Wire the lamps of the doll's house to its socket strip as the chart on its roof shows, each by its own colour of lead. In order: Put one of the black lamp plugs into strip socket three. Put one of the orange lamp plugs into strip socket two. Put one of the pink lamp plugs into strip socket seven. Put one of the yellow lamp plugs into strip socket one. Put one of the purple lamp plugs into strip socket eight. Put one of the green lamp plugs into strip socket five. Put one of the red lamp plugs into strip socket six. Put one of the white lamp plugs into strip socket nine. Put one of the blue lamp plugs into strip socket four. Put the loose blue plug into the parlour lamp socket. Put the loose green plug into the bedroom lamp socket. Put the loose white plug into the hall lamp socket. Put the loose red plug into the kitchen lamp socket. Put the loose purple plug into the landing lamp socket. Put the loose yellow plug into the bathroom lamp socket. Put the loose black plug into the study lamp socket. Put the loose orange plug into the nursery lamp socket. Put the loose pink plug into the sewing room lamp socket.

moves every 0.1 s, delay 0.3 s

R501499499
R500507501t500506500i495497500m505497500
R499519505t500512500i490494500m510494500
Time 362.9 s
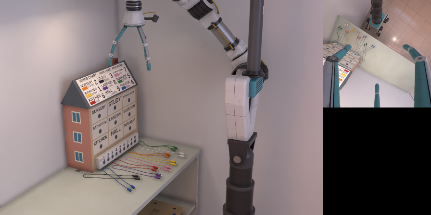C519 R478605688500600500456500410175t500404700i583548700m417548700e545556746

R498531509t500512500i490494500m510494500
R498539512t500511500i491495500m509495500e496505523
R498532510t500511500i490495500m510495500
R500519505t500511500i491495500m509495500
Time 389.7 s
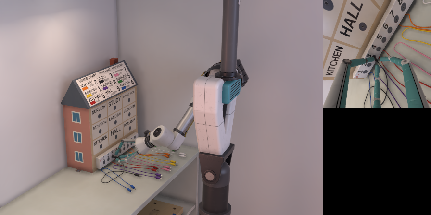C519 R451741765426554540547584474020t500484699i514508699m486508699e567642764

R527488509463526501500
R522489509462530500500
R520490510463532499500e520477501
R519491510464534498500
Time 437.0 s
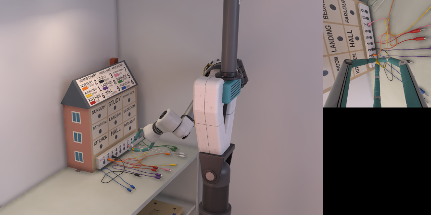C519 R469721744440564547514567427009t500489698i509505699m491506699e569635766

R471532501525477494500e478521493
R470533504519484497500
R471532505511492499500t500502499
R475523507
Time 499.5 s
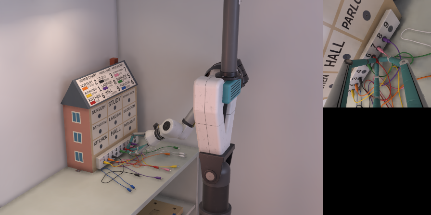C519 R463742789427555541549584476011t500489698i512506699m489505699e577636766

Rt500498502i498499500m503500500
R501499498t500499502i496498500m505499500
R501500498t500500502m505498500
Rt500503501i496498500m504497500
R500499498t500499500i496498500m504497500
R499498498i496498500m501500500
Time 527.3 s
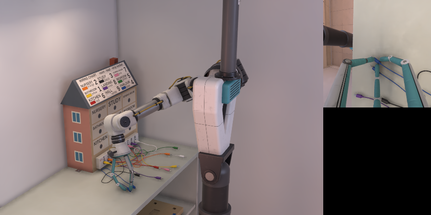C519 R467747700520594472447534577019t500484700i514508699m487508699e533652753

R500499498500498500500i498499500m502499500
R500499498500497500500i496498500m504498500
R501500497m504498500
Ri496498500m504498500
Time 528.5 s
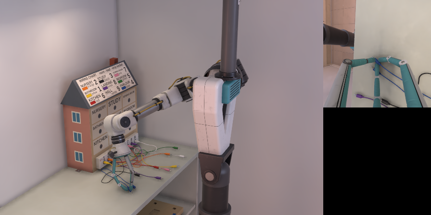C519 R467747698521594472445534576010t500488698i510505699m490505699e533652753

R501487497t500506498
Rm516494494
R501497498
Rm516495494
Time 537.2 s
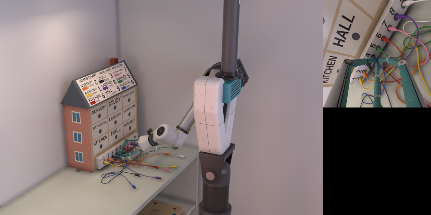C519 R454742773426554540548584474007t500488699i508505700m494504700e569640765

hold
hold
R497497501
R497496501
R495495502
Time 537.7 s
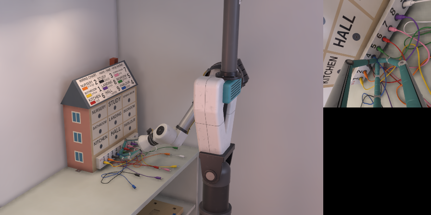C519 R454742773426554540548584474003t500492698i507505699m494505699e569640765

R493495502
R492496503
R491496503
R491496504
hold
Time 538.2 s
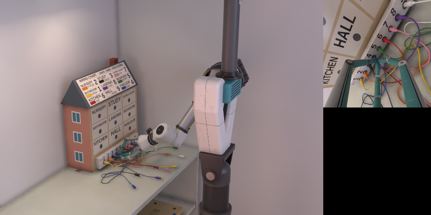C519 R454742773426555539548584474003t500492698i507505699m494505699e569640765

R496498501
R500499499t500510496i483488492m517488492
R500499498t500511496i482487491m518487491
Rt500513495i480487490m519487490
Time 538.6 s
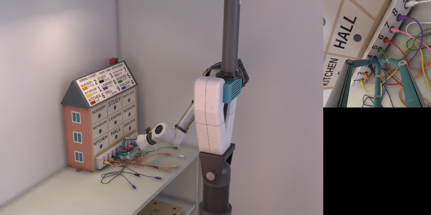C519 R453741774426555539548584474004t500493698i507506699m494506699e568640765

hold
hold
Rt500512496i482489492m517489492
Rt500504499i492494496m507495496
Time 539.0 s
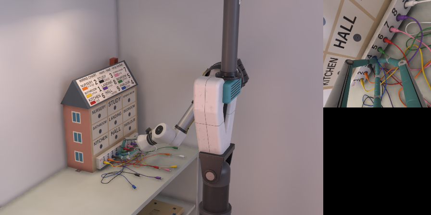C519 R453742774426554540548584474003t500492698i507505699m494504699e568640765

Rt500495501i503501500m496501500
Rt500493501i507503500m492503500
Rt500493502i507503501m492503501
Rt500496501
R505498496t500499500i501501500m499501500
R512495491
R520492482
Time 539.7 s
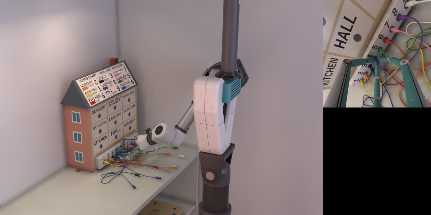C519 R453742774426554540547584474017t500485699i513507699m487507699e568640765

R526488472499501500500
R526487464491505501500
R521486462479513502500
R514487465468520503500e513490502
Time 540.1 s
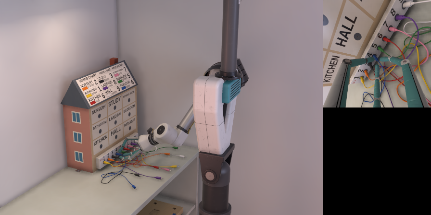C519 R456741771426554540548584474019t500484699i514508699m486508699e571639765

R509489470462526503500
R506491474460529502500
R504491476460532501500
R503492477462533500500
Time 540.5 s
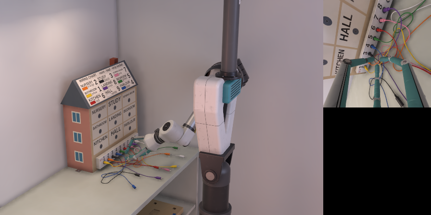C519 R464737759430561537541577451019t500484699i514508699m486508699e577637765

R502492476463535499500
R502493476465536498500
R501493476466538497500
R501494476468539496500e488495502
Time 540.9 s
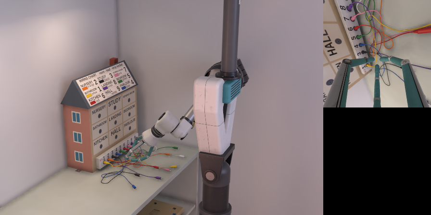C519 R466735750440575528512543410019t500484699i514508699m486508699e578635766

R500494476469540494500
R500495477471541493500
R499495476472542491500
R499496477474543490500
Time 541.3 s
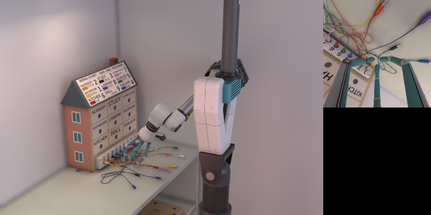C519 R467734741453586518468502405019t500484699i514508699m486508699e575634766

R498496477476544489500
R498497479478545487500
R498498479479545486500e477501498
R498498479481546484500e476500498
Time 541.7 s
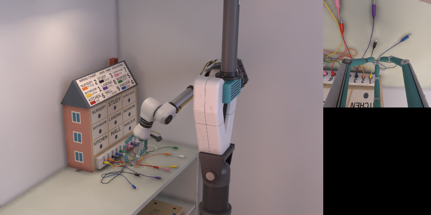C519 R468733733467594506425478438020t500484699i514508699m486508699e568634766

R498499480483546483500
R498500481485546481500
R498501482487546480500
R498502483489547478500
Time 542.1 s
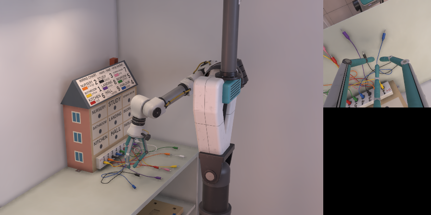C519 R468733725483598494402483493020t500484699i514508699m486508699e560635766

R499503483491547477500e473506492
R499504484493543477500
R500505484496537480500
R501508485498527485500
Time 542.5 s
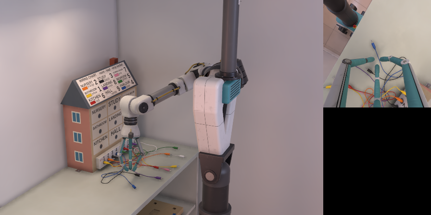C519 R468734718500598481414509549020t500484699i514508699m486508699e550638764

R504511487499516490500
R504511491
R503508494
R502504497
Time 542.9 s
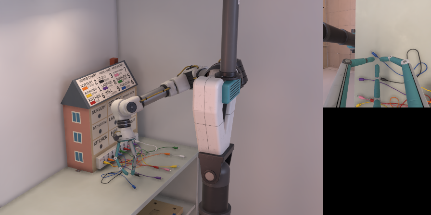C519 R469736712513595471451532581020t500484699i514508699m486508699e542640761

hold
hold
hold
hold
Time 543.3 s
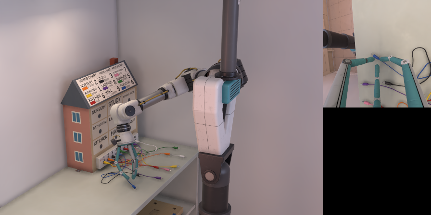C519 R470739709516594470457534584020t500484699i514508699m486508699e541642760

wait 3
R503508496500501500500
R505516493
R506520491
R504517492
R502512495
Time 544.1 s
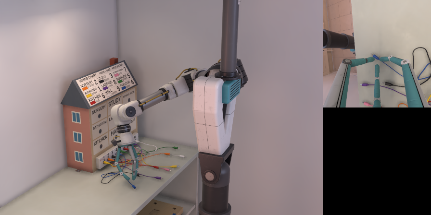C519 R470741709515594470457534584020t500484699i514508699m486508699e541643760

R501507496
R501503497
R501500497
R502500496
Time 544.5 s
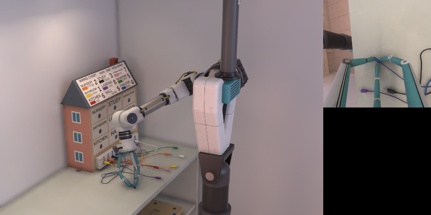C519 R472747707515594469458534584020t500484699i514508699m486508699e541646758

R502500496
R502500496
hold
hold
